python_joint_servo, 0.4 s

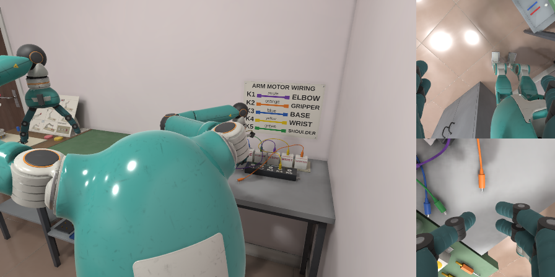R joints 103 1 103 118 -87 -96 79, 346 -453 938, 0 1 -100, -100 -5 0, 23, tips 0 -20 145, 12 19 147, -12 19 147. L joints 115 83 -61 112 -58 109 -27, 366 244 1179, 0 0 -100, 0 -100 0, 126, tips 0 75 145, 12 -74 147, -12 -74 147. Torso joints 461. Base. Camera -541 104 1453, 85 -39 -36, -42 -91 -1
right.servo_j([1.806, 0.024, 1.791, 2.061, -1.520, -1.678, 1.374])
right.gripper.move(0.023)
right.move_thumb(0.000, -0.020, 0.145)
right.move_index(0.012, 0.019, 0.147)
right.move_middle(-0.012, 0.019, 0.147)
left.servo_j([2.006, 1.440, -1.060, 1.961, -1.018, 1.902, -0.463])
left.gripper.move(0.126)
left.move_thumb(0.000, 0.075, 0.145)
left.move_index(0.012, -0.074, 0.147)
left.move_middle(-0.012, -0.074, 0.147)
torso.move(0.461)
base.move(0.000, 0.000, 0.000)

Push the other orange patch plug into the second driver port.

right.servo_j([1.783, 0.032, 1.810, 2.047, -1.488, -1.665, 1.374])
right.move_thumb(0.000, -0.021, 0.146)
right.move_index(0.012, 0.020, 0.147)
left.servo_j([2.006, 1.439, -1.061, 1.961, -1.018, 1.902, -0.462])
